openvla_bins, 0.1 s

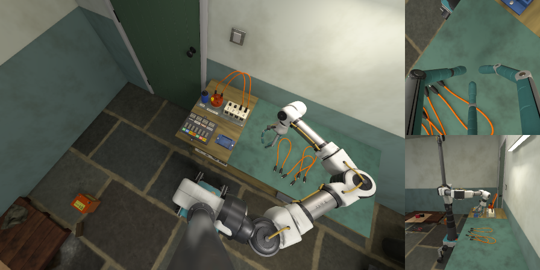R 403 59 984, -16 62 77, 28 -72 64, 27, tips 0 -20 199, 17 10 200, -17 10 200. Base. Camera 1069, 0 -36 -93

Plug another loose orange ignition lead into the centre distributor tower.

141 140 128 118 126 131 39 128 128 128 128 128 128 128 128 128 128 128 128
